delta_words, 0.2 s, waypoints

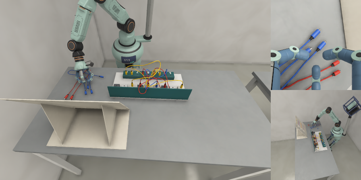R -365 630 643, 16 80 -57, -71 -30 -63, 30, tips 0 -23 132, 20 11 133, -19 12 132. Base. Camera 688, -2 74 67, 100 2 0

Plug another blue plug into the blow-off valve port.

R right 25 down 15 near 31 cw 9 tipleft 1 open 1t500500500i500500500m500500500 B500500500
